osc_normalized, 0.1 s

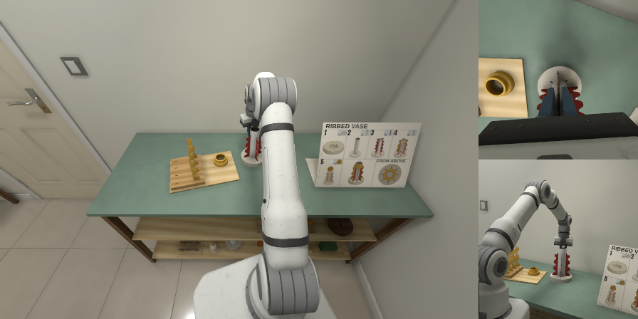R 699 -171 933, 1 0 -100, 5 -100 0, 13. Camera 1 125 1525, 66 -22 -72, -31 -95 0

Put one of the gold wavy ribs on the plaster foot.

[-0.003, 0.001, 0.103, 0.000, 0.000, 0.000, 0.77]
